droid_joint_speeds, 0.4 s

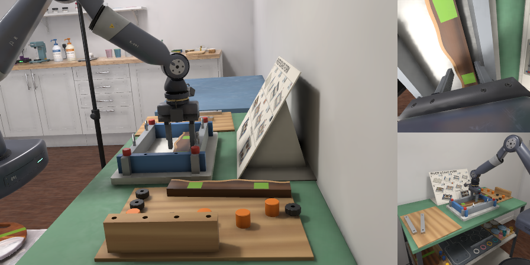R joints -20 54 72 0 54 -71, 559 180 57, 0 0 -100, 100 1 0, 52. Torso joints 509. Base. Camera 736 -790 379, -12 95 -28, 99 11 -7

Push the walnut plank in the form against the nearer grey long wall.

[-0.01, -0.02, 0.02, 0.00, -0.01, 0.01, 0.52, 0.000, 0.000, 0.000, 0.000]
